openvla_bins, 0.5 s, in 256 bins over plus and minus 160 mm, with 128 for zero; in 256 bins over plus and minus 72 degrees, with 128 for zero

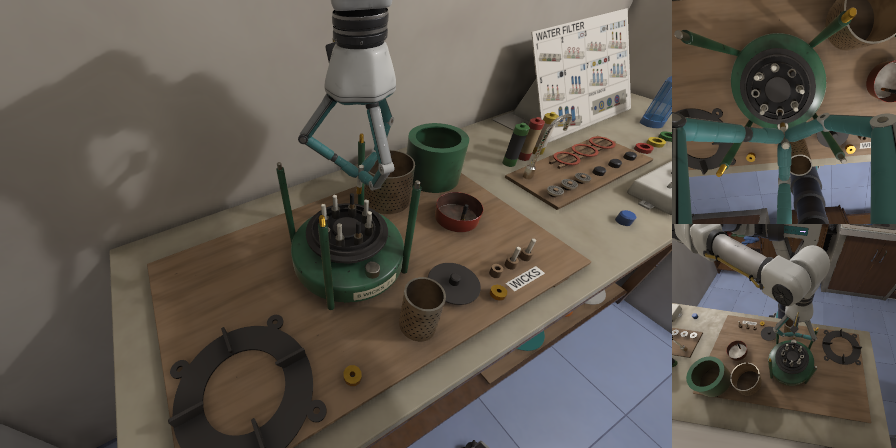R 37 -55 505, 5 73 69, 99 5 -13, 3, tips 0 -7 166, 7 4 167, -7 5 166. Camera 1322, -5 -72 -69

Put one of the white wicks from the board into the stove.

95 158 161 128 134 134 0 128 128 128 128 128 128 128 128 128
